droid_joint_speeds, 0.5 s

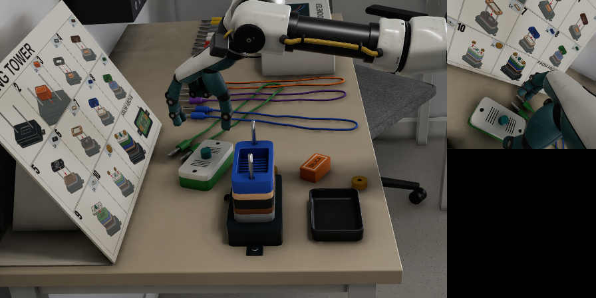R joints 46 17 53 2 -64 17, 645 -435 954, 0 0 -100, 90 -44 0, 69, tips 15 5 124, 23 89 126, 6 89 126, -10 40 66, -22 39 59. Torso joints 424. Base. Camera 599 524 1441, 1 -87 -50, -100 3 -8

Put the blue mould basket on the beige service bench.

[-0.16, -0.07, 0.86, 0.06, -0.66, -0.16, 0.28, 0.000, 0.000, 0.000, 0.000, 0.000, 0.000, 0.000, 0.000, 0.000, 0.000, 0.000, 0.000, 0.000, 0.000, 0.000, 0.000, 0.000, 0.000, 0.000]
